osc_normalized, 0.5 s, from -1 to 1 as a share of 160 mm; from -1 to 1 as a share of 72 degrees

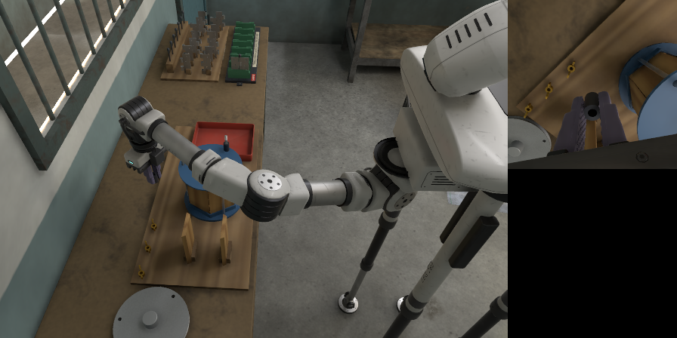R 865 -68 1022, -1 0 -100, -52 -86 0, 16. Camera 585 653 1829, 0 -68 -73, -100 -2 1

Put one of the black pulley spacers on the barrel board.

[-0.069, 0.413, -0.707, 0.000, 0.000, 0.018, 0.99]
